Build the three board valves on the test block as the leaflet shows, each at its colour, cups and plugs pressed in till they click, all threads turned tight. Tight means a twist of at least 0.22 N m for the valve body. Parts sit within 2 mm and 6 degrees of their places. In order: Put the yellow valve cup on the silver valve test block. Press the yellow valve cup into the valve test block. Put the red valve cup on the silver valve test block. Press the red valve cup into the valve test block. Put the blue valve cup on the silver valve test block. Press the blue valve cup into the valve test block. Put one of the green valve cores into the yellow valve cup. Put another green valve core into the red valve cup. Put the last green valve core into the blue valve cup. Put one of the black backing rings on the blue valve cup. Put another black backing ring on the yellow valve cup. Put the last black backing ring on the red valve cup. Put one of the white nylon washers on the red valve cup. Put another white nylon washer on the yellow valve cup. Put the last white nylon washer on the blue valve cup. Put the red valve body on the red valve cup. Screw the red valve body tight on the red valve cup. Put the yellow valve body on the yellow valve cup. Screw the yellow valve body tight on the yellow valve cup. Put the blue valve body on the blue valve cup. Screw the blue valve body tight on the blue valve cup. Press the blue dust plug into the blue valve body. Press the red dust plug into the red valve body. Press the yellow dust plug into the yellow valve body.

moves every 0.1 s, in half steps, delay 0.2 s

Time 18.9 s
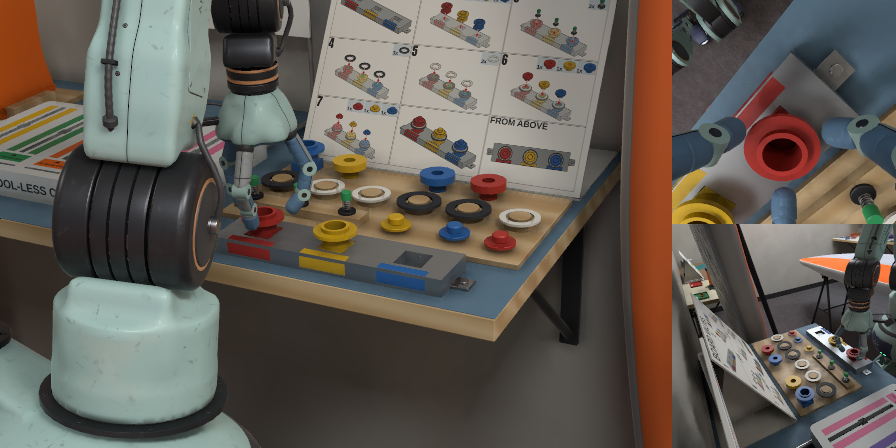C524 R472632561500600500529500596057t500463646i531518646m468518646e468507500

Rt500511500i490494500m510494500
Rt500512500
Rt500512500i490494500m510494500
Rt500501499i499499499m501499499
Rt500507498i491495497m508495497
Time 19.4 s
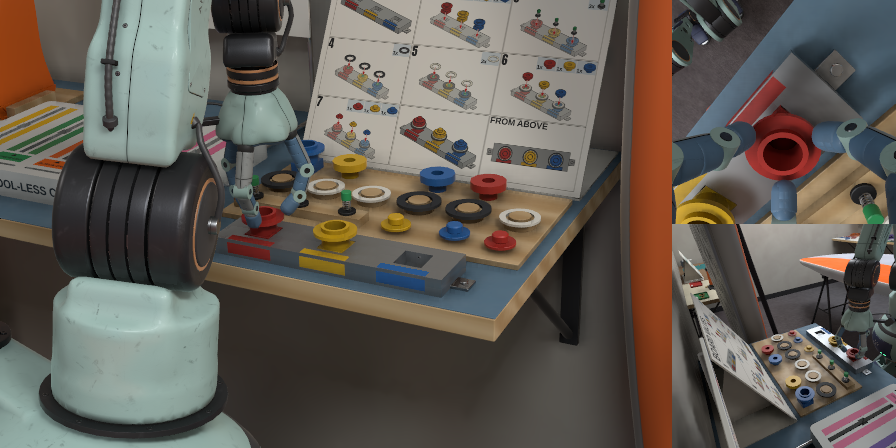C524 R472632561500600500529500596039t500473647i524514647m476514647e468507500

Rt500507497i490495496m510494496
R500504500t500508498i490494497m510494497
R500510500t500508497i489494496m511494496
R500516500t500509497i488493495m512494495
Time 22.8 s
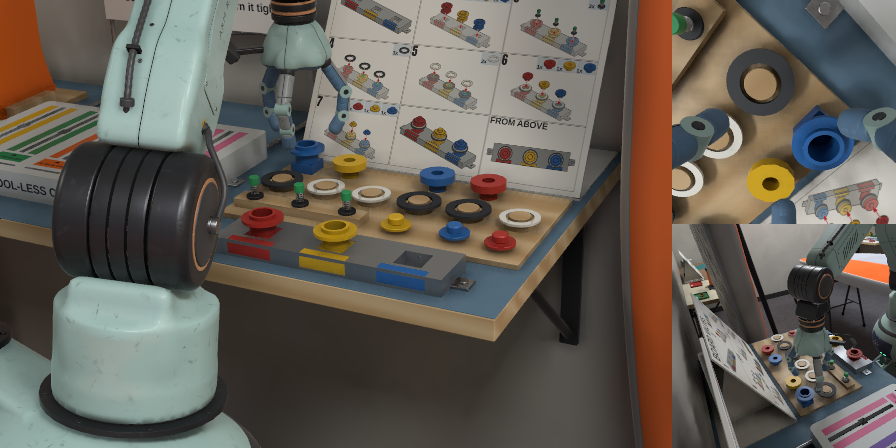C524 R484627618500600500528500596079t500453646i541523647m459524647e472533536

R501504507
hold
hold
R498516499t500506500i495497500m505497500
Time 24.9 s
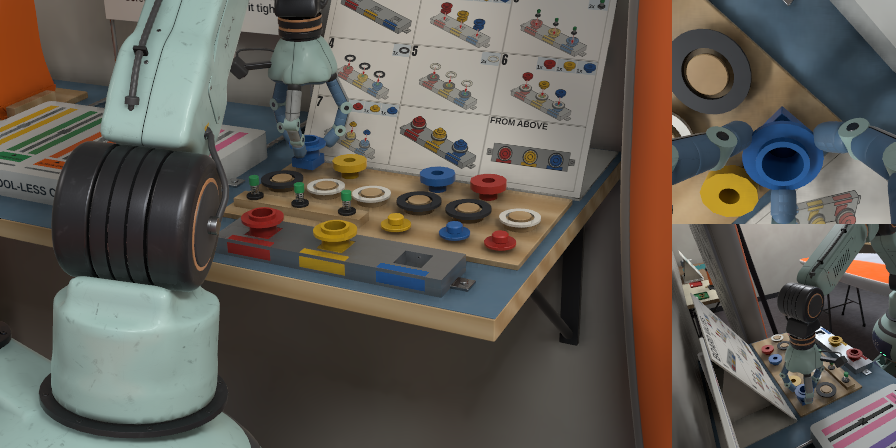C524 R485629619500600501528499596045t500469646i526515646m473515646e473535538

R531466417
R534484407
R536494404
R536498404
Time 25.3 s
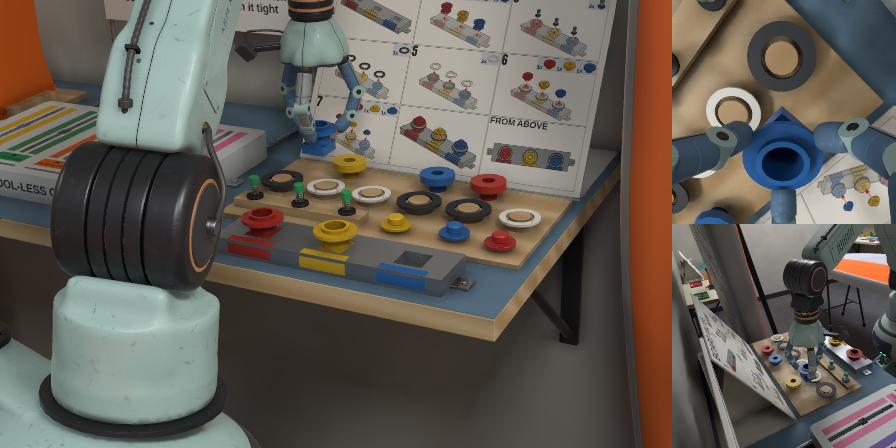C524 R491623603500600501528499596045t500469646i526515646m473515646e475523525

R536500404
R536502404
R536500404
R536500404
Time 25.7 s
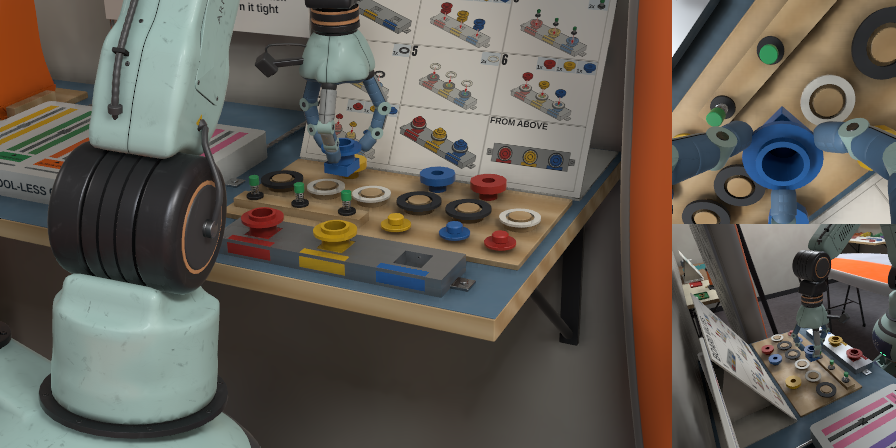C524 R500623580500600501528499596045t500469646i526515646m473515646e476514511

R536500404
R536500404
R535500405
R536502404
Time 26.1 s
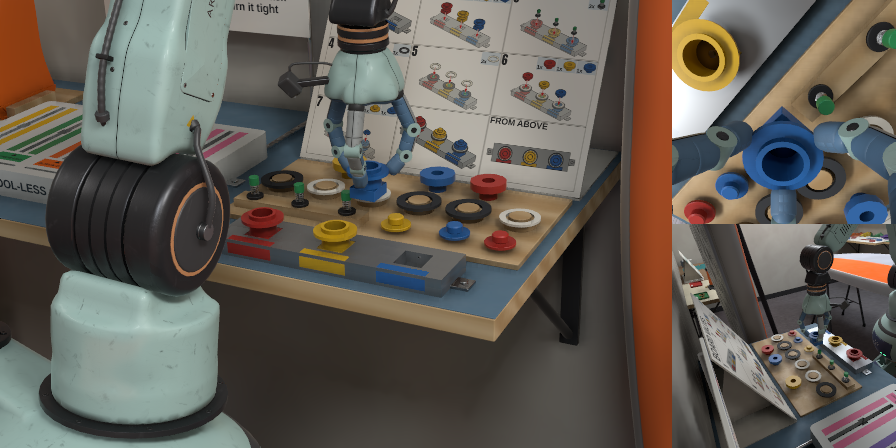C524 R507623562500600501528499596045t500469646i526515646m473515646e475508498

R535508410
R530516419
R523524442
R512528468
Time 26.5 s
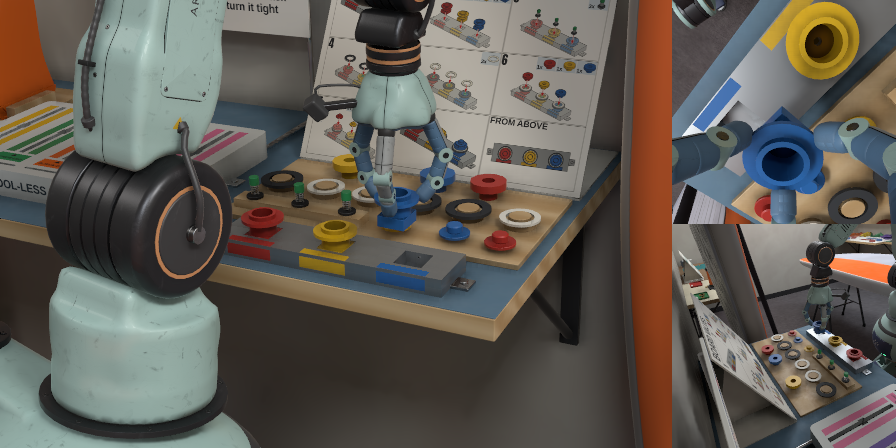C524 R514625542500600501528499596045t500469646i526515646m473515646e473505489

R505520487
hold
hold
hold
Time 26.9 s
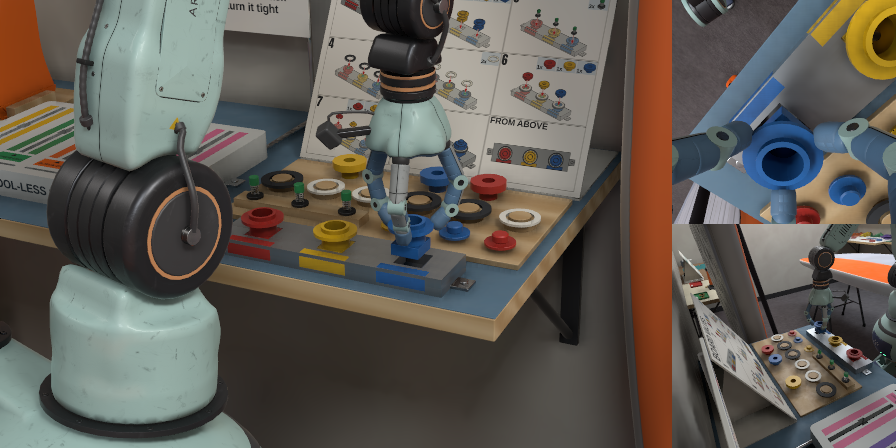C524 R516629537500600501528500596045t500469646i526515646m473515646e474505490

hold
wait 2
R503504499500498500500
R505510498
R503510499500498500500
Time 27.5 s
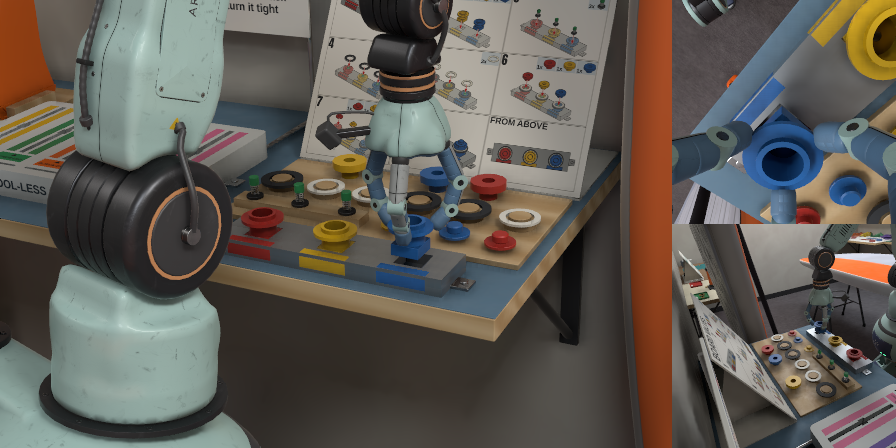C524 R516630537500600500528500596045t500469646i526515646m473515646e474506490

R500508500
R500506500
R500504500
R500504500
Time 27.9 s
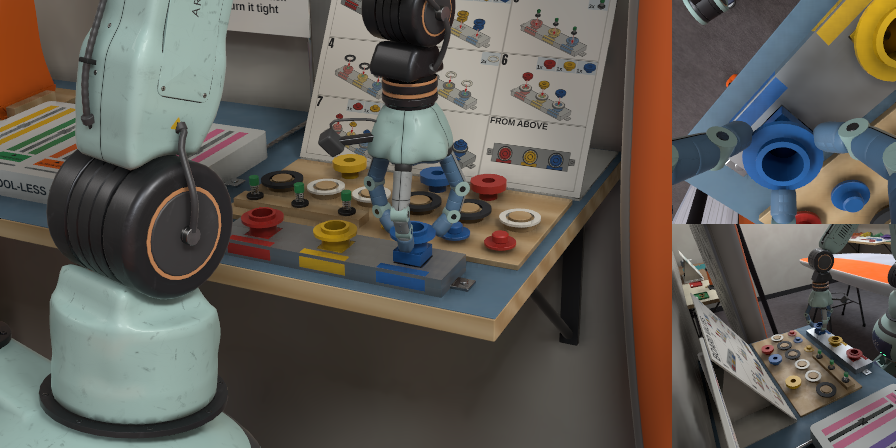C524 R516631537500600500527500596045t500469646i526515646m473515646e475506491

R500504500i490494497m512494496
hold
hold
hold
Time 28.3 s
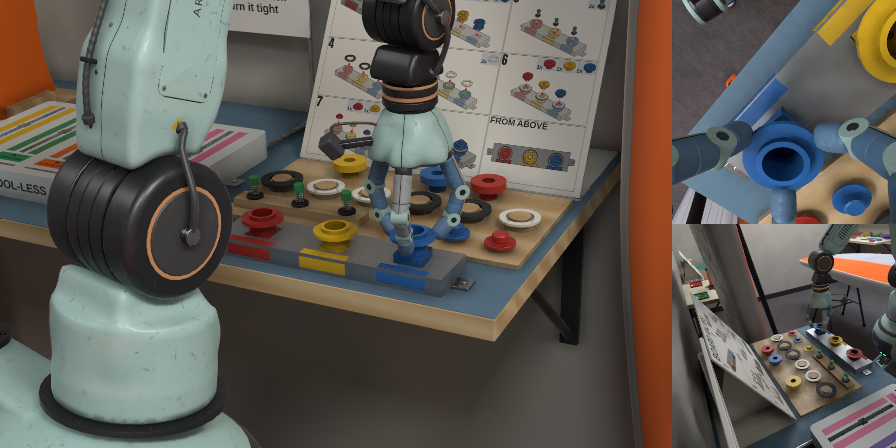C524 R516632537500600500527500596045t500469646i526515646m473516646e475506492

R500508500t500505499i495497498m506497498
R500516500t500499500i499500500m500499500
R500512500t500498500i502501500m498501500
R500506500t500496500i503502500m496502500
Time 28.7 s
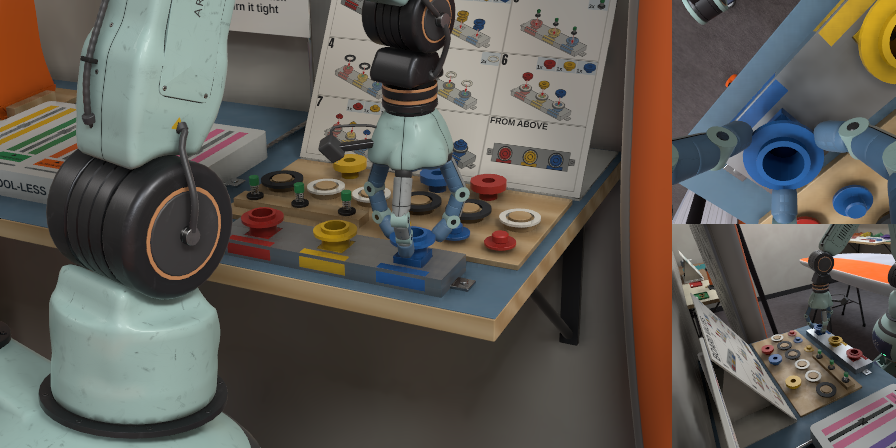C524 R516634537500600500527500596047t500468646i527515646m472516646e476507492

R500500500i503502500
R500496500i503502500m498501500
R502490501t500498500
R502488501i502501500m499501500
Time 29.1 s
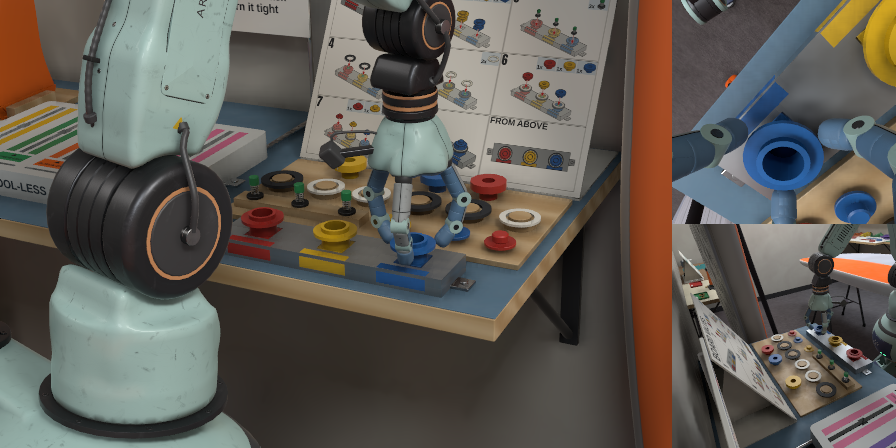C524 R516634537500600500527500596054t500465646i530517646m469518646e476507493

R502492501
hold
hold
hold
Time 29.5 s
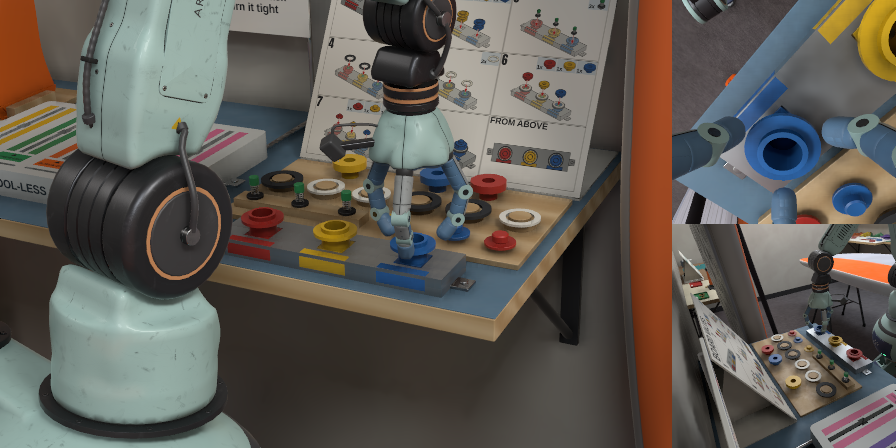C524 R517632537500600500527500596057t500463646i531518646m468519646e476506492

Rt500511500i490494500m509494500
hold
Rt500511500i490494500m509494500
Rt500501499i498499499m501499499
Rt500507498i491495497m508496498
Rt500507498i490494496m509495497
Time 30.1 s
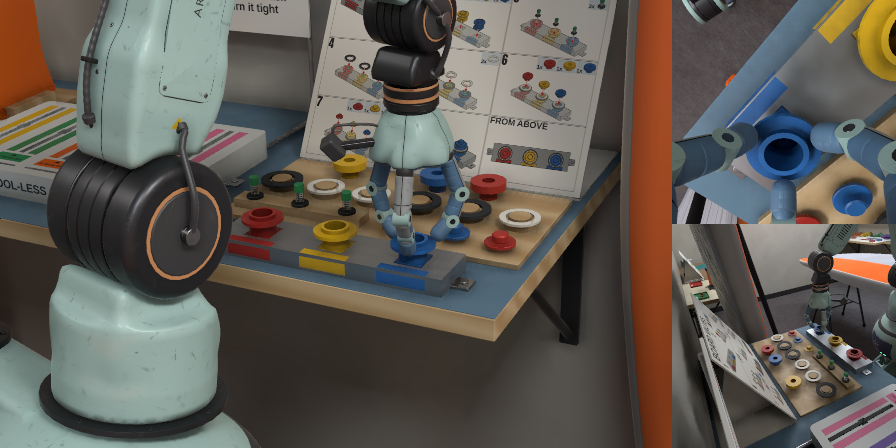C524 R517632537500600500527500596038t500474646i523513647m476513646e476506492

R500504500t500508498i490494496m510495497
R500510500i489494496m511495496
R500516500t500508497i488493495m512494495
R500522500t500509497i487493495m513493495
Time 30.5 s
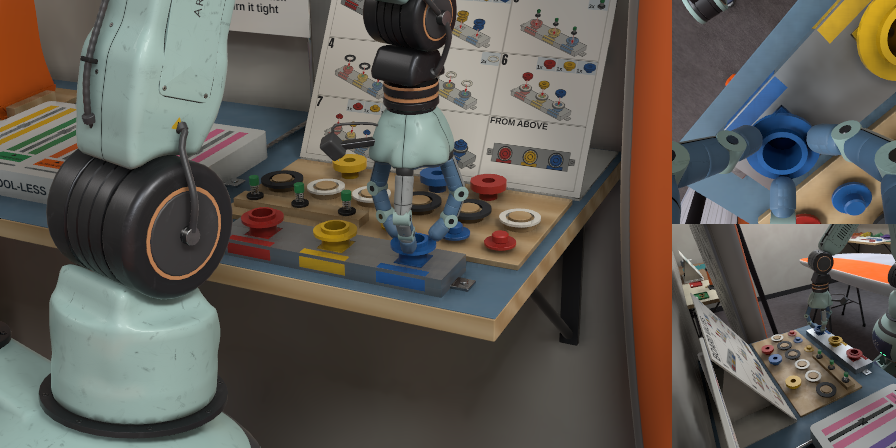C524 R517632537500600500527500596035t500475646i522513646m477512646e476506492

R500526500t500510496i486492494m514493494
R500528500t500511496i485491494m515492494
Rt500512496i484491493m516492493
R500530500
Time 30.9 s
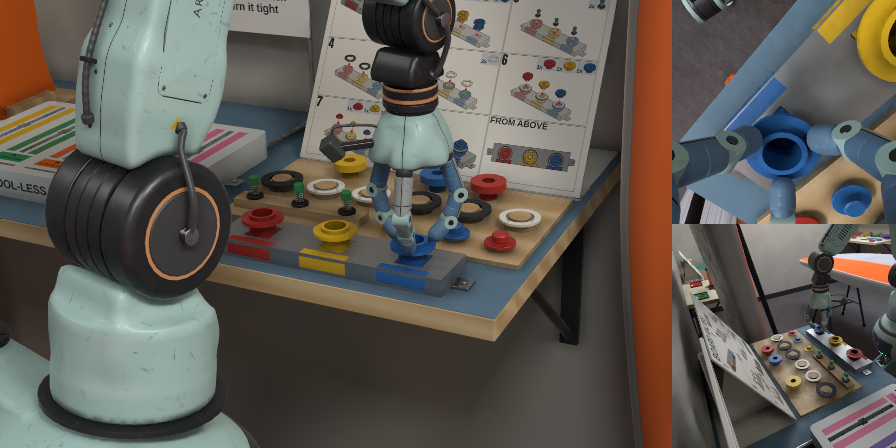C524 R517633537500600501527499596035t500475645i522513646m477512646e476507492

R501526498
R500520500
R500512500
R500504500
R500500500
R500498500
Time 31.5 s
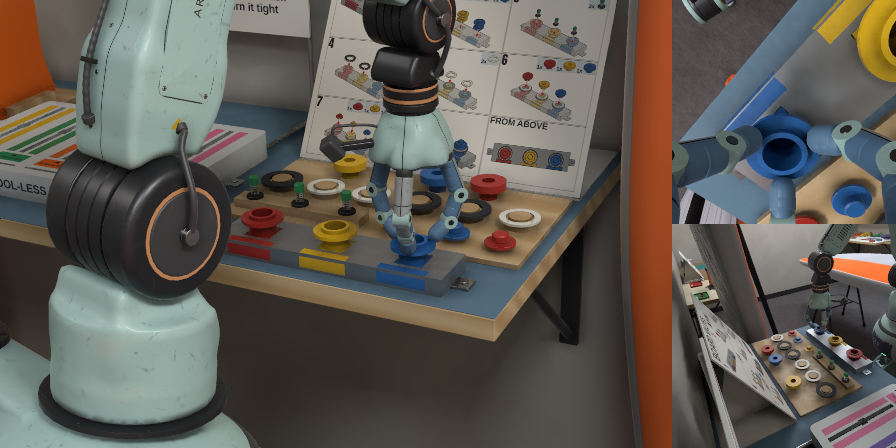C524 R517633537500600500527500596035t500475646i522513646m477512646e476507492

hold
R500498500
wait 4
R500496500
hold
hold
Rt500510496i485491494m515492494
R499492502t500504498i493496497m508496497
R496474507t500497500i501500500m500501500
R491458518t500495500i504503500m497503500
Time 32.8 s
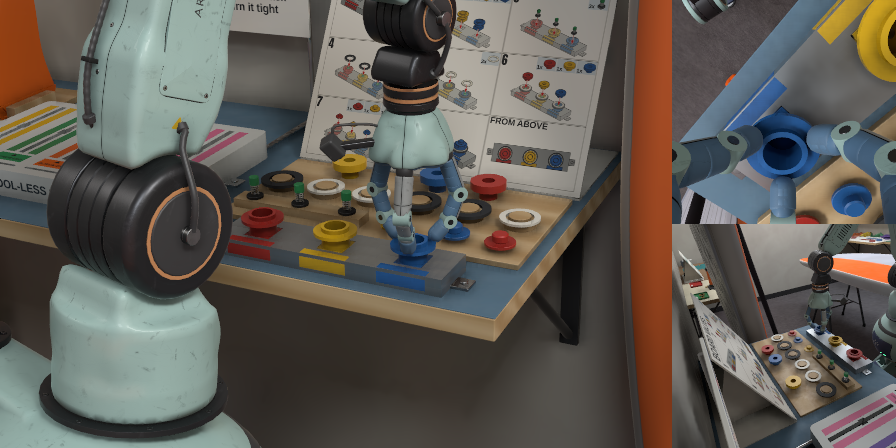C524 R517632537500600500527500596035t500475646i522512647m477512646e476506492

R475464545
R461476577t500496501i505503501
R452488594
R450496598500502500500
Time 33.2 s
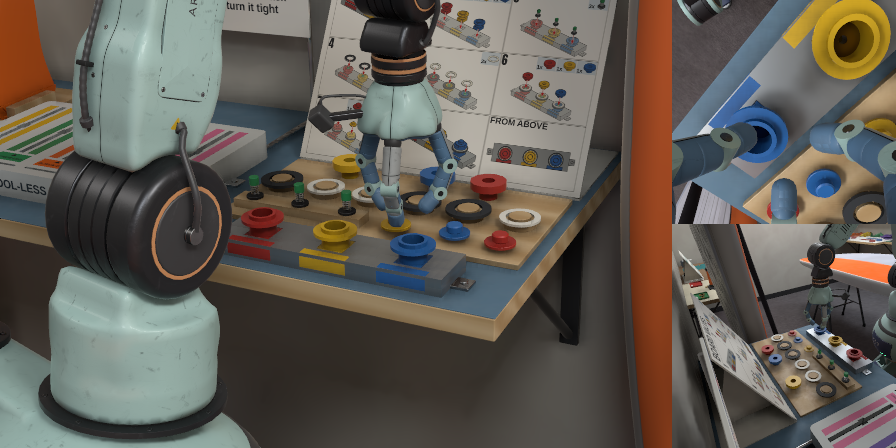C524 R510624550500600500527500596043t500471646i525515647m475515646e473506491

R452502594
R455508587
R465516568
R477520545
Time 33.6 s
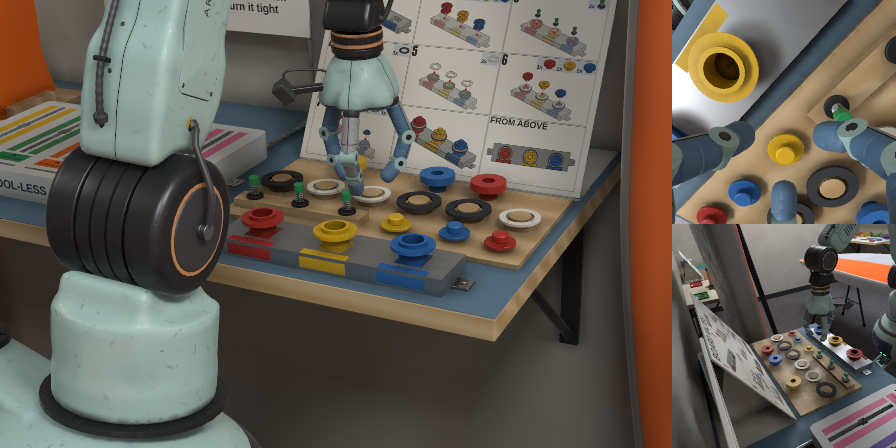C524 R501625568501600500528500596044t500470647i526515647m474515646e474510502

R488514523
hold
hold
hold
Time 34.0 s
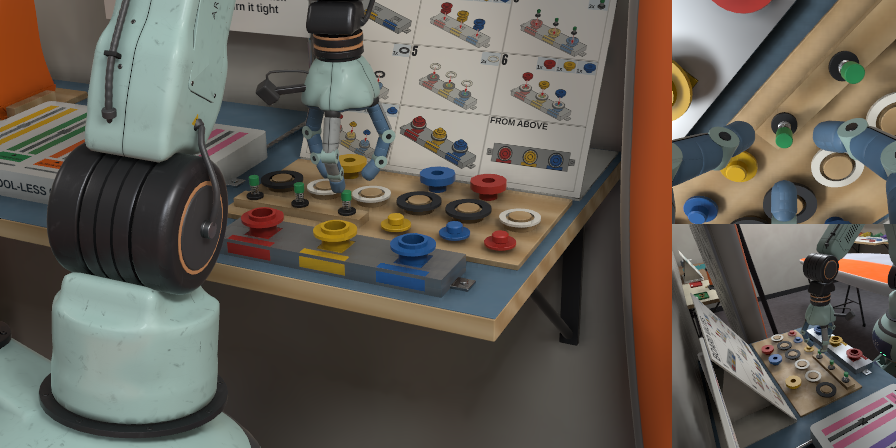C524 R497628574501600500528500596044t500470647i526515647m474515646e475512507

hold
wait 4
R500502500
hold
hold
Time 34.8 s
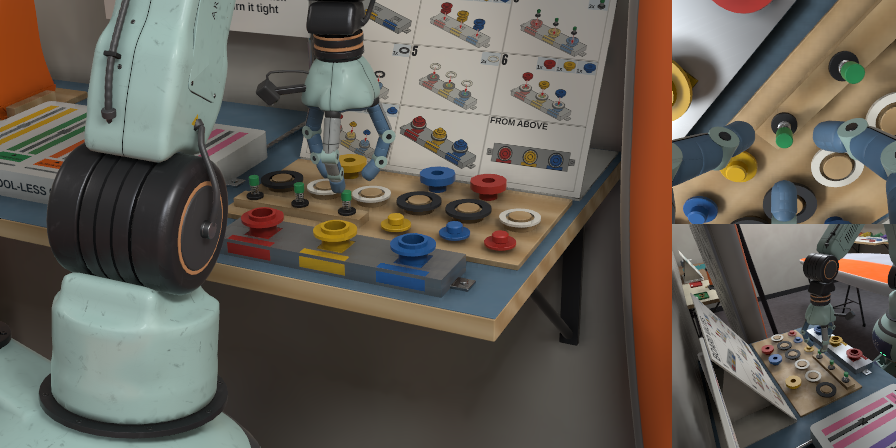C524 R498628574500600500528500596044t500470647i526515647m474515646e475512507

hold
R500512500t500505500i496497500m504498500
R502522501
R502524501t500505500i496497500m504498500
R502518501t500505500i495498500m504498500
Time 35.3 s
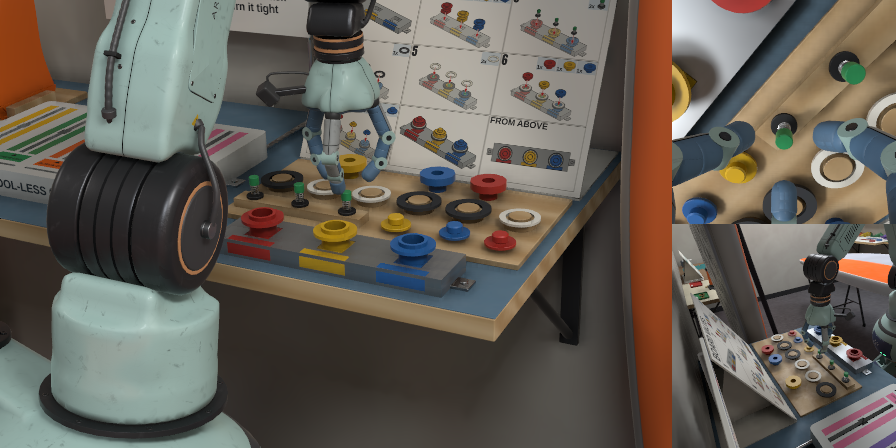C524 R498629574500600500528500596040t500473647i524514647m476514646e476513508

R502510501t500505500i495498500m504498500
Rt500505500i495498500m504498500
Rt500505500i495497500m504497500
Rt500505500i496497500m504497500
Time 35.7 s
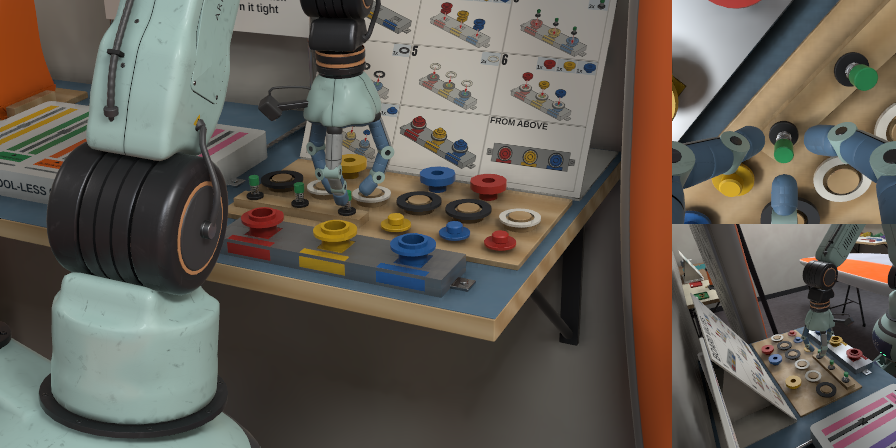C524 R498633574500600500528500596028t500479647i519511647m480512646e476514510

Rt500505500i495497500m504497500
Rt500505500i495497500m504498500
Rt500505500i495497500m504498500
Rt500505500i495497500m504498500
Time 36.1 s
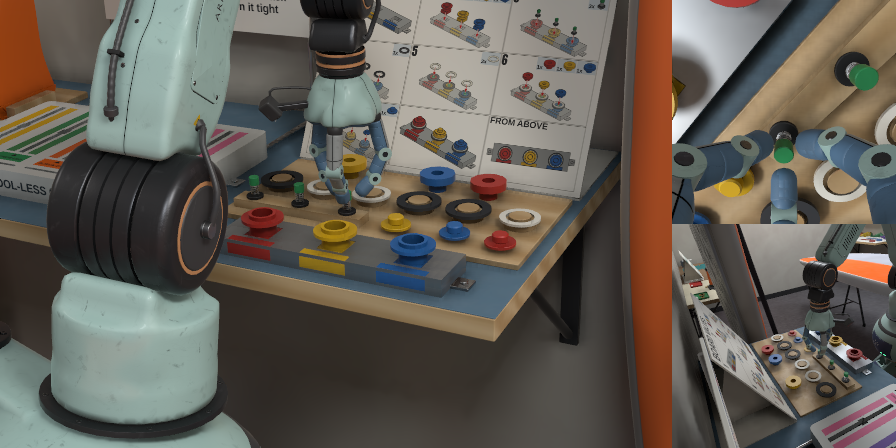C524 R498633574500600500528500596017t500485647i514508647m485509646e476514510

Rt500505500i495497500m504497500
Rt500502499i497498498m502499499
Rt500505497i493496495m506496496
R500498500t500508495i489494493m510494494
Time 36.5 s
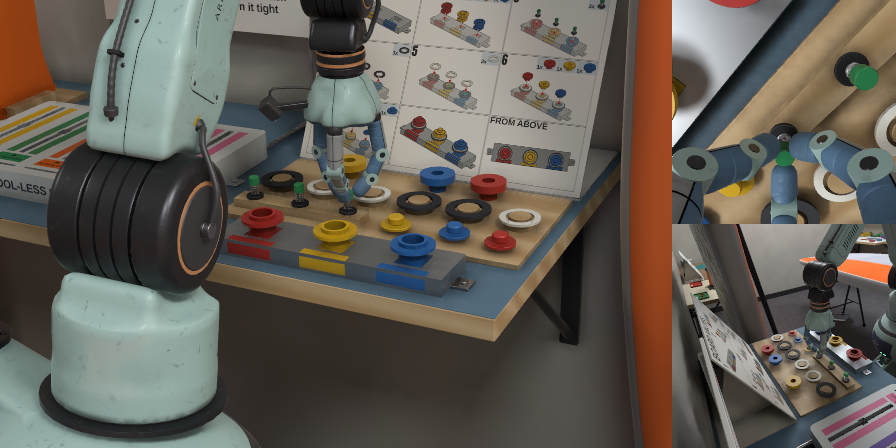C524 R498633574500600500528500596010t500488648i511506648m487508647e476513510

R499478497t500509495i488493493m511494494
R497456492
R493446465
R491450435499502502500m511494494
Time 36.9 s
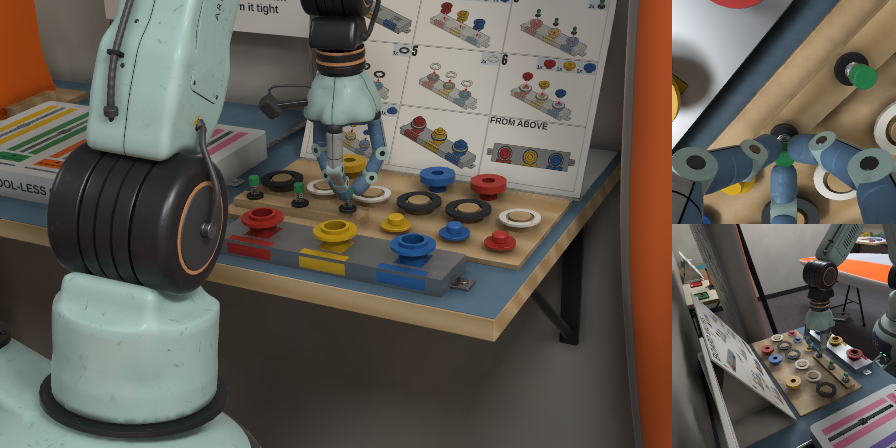C524 R498628573501600500528499596008t500489646i510506647m488507646e475512507

R487468410i489493494
R486490405
R489506425
R492514449
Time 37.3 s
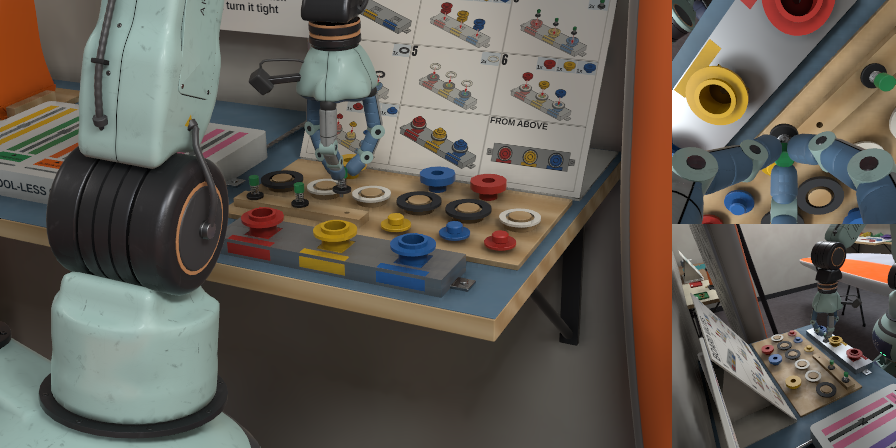C524 R496621559500600501529499596008t500489646i510506647m488507646e470505491

R496510473
hold
hold
hold
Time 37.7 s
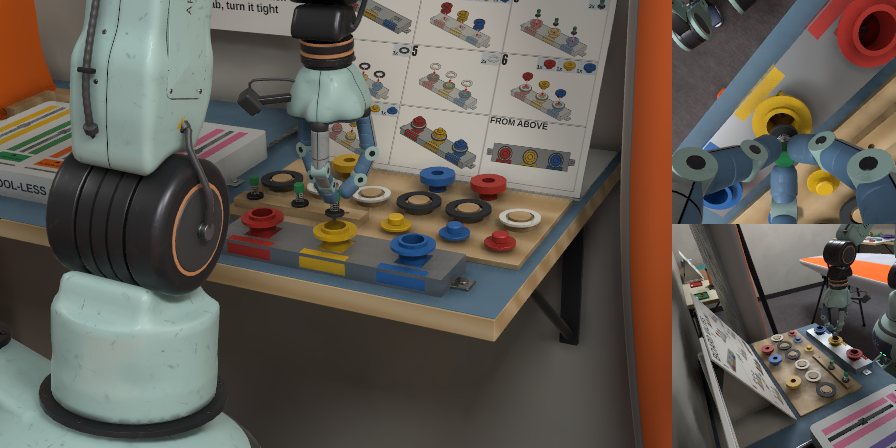C524 R494623549500600500529500596008t500489646i510506647m488507646e468504487

hold
hold
hold
R500506500
R500510500
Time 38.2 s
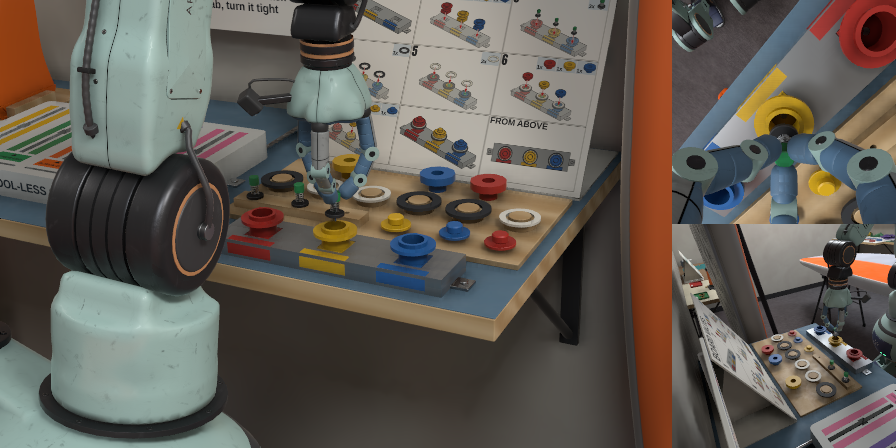C524 R494623549500600500529500596008t500489646i510506647m488507646e468504487

R500512500
R500512500
R500512500
R500514500
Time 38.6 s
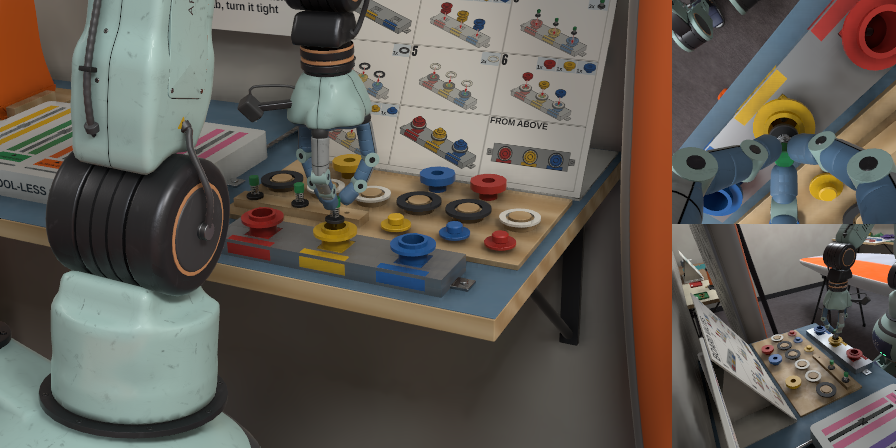C524 R494625549500600500529500596008t500489646i510506647m488507646e469504488

R500516500
R500516500
R500516500
R500516500
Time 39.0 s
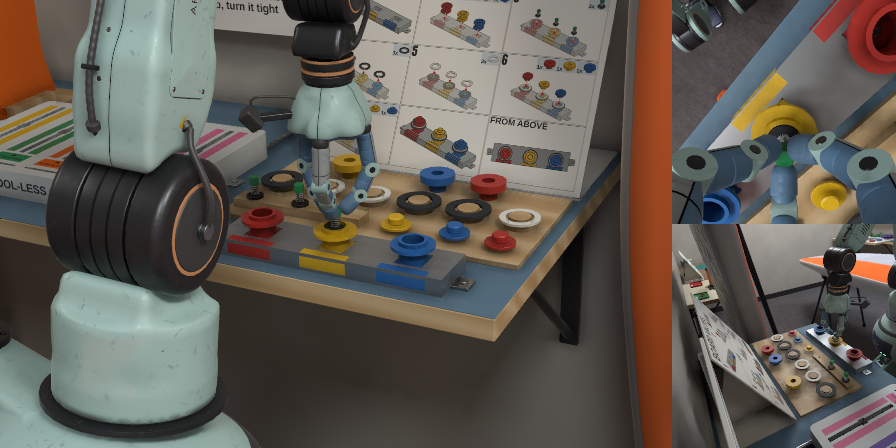C524 R494628549500600500529500596008t500489646i510506647m488507646e470505491

R500512500
R500506500
hold
hold
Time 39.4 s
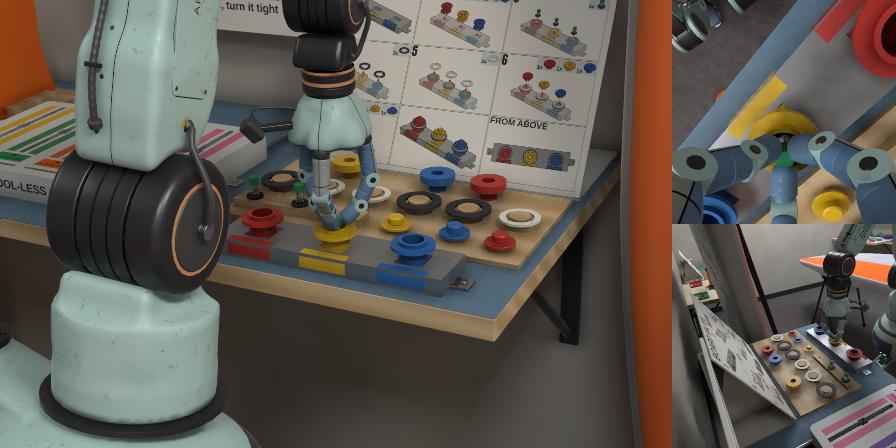C524 R494631549500600500529500596008t500489646i510506647m488507646e471505492

Rt500504498i494497497m505497497
R500500500500498500500t500499500i499500500m500499500
Rt500498500i502501500m498501500
R500498500t500496500i504502500m497502500
R498482504t500489500i510506500m491506500
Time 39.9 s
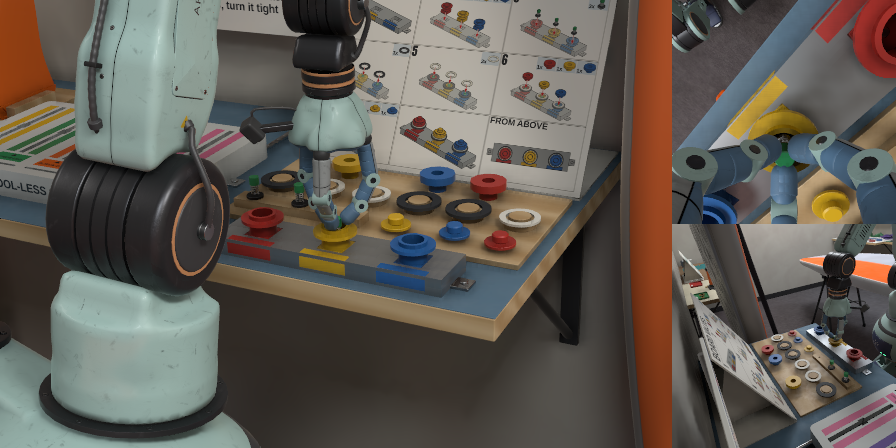C524 R494631549500600500528500596011t500488647i510506647m487507647e471505492

R491464513t500487500i512507499m489506500
R475464541t500491500i508505500m494503500
R458474569i504502500
R448488584
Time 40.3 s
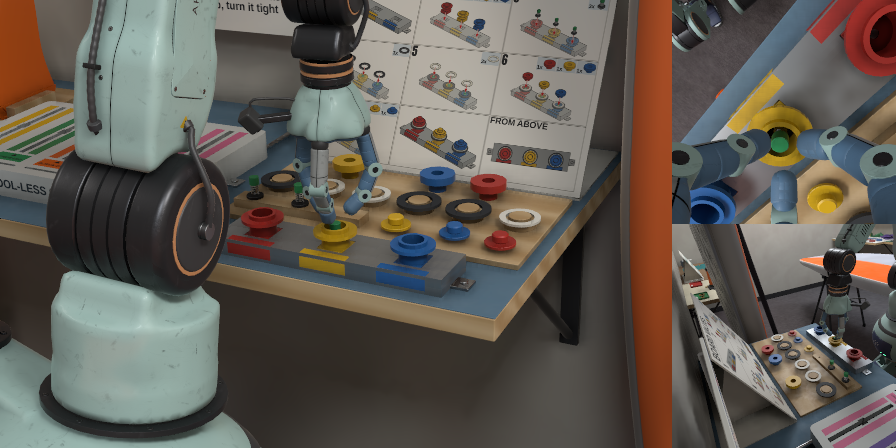C524 R492625553500600500528500596034t500476647i521512646m478513646e469505491

R444496588
R444500588
R445500586
R446504583
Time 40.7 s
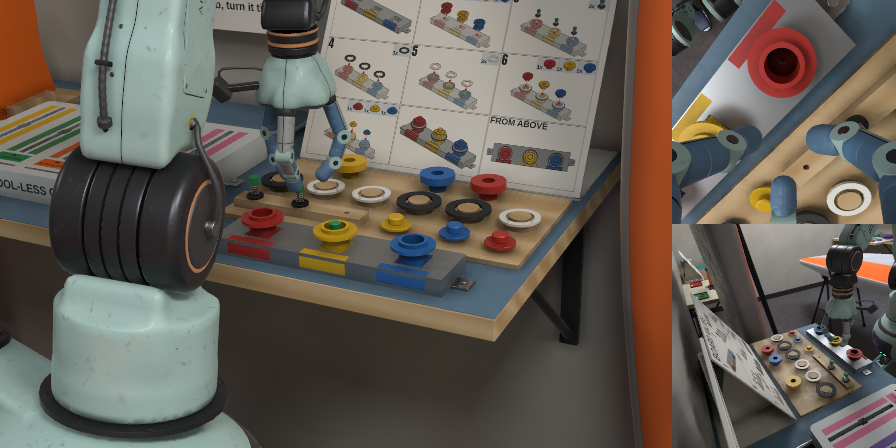C524 R481623569500600500528500596034t500475646i522513647m478512646e469508502

R451510578
R463518560
R476524537
R490516515
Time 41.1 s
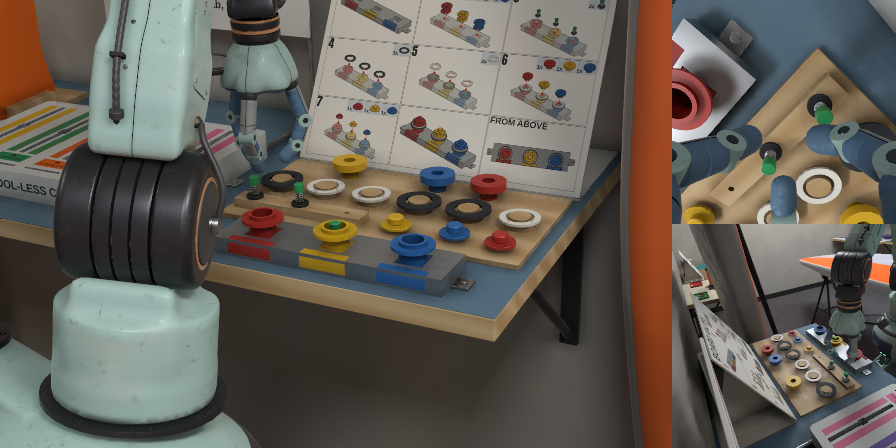C524 R469626588500600499528501596034t500475646i522513647m478512646e467514515

R498506504
hold
hold
hold
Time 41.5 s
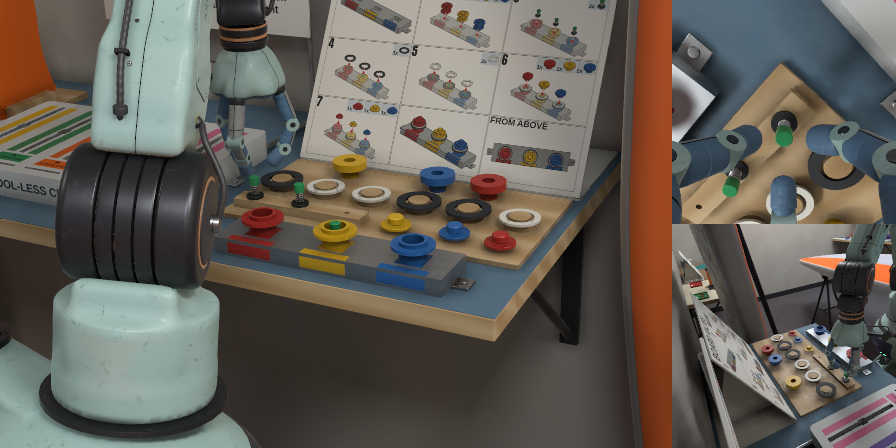C524 R468628590500600500528500596034t500475646i522513647m478512646e467516517

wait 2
R500512500t500505500i496497500m504498500
R497522501
R497524501t500505500i495497500m504498500
R500518500t500505500i495497500m504498500
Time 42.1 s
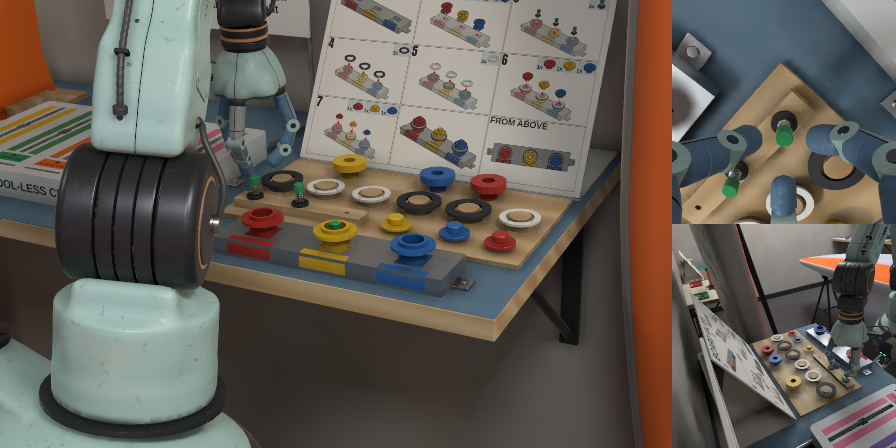C524 R468629590500600500528500596030t500478647i520511647m479512646e467516518

R500510500t500505500i495498500m504498500
R500504500t500505500i495497500m504498500
Rt500505500i495497500m504498500
Rt500505500i495497500m504498500
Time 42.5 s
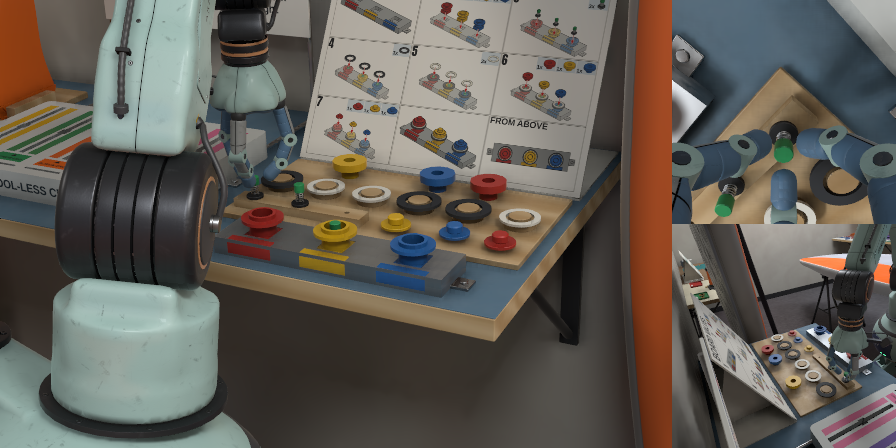C524 R467633590500600500528500596018t500484647i515508647m484509646e467517520

Rt500505500i495497500m504498500
Rt500501500i499499499m504497500
Rt500503498i495497497m504498498
Rt500506496i491495494m508495495
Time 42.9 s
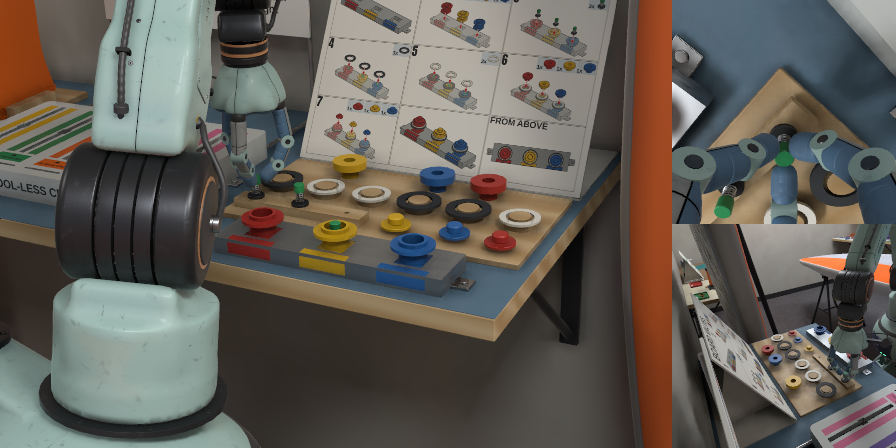C524 R468633590500600500528500596010t500488647i511506648m487508647e467517520

Rt500508496i489494494m509495494
R500496500t500506497i491496496m507496496
R500482500i492496496
R501464494
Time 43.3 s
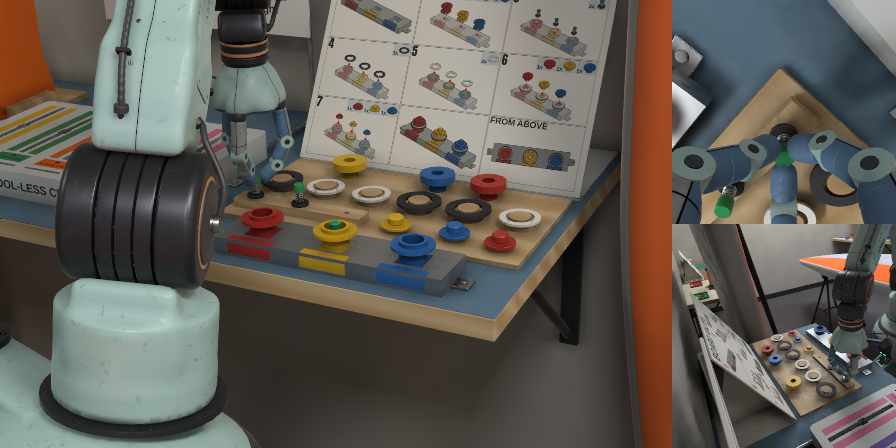C524 R468633590500600500528500596009t500489646i510505646m488507646e467517519

R504452475
R507450452
R510464429
R512482414
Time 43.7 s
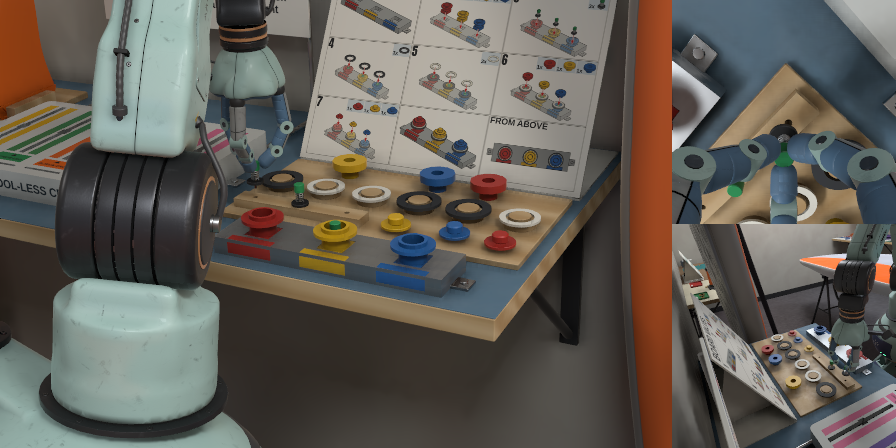C524 R468624586500600500528500596009t500489646i510506647m488507646e467512511

R513494412t500506497i491495495m508495496
R511502420t500507497i490494495m509495495
R509510439t500508496i489493493m510494494
R506512458i489494494
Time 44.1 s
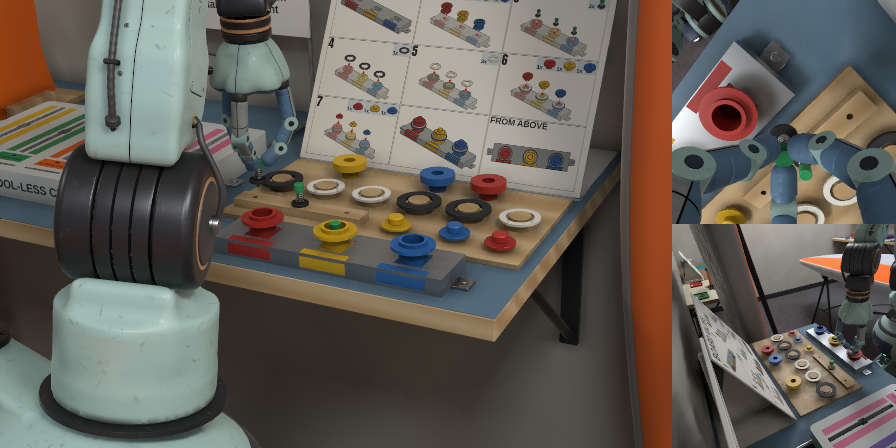C524 R471621569500600501528499596009t500489646i510506647m488507646e467506496

R504508479
hold
hold
hold
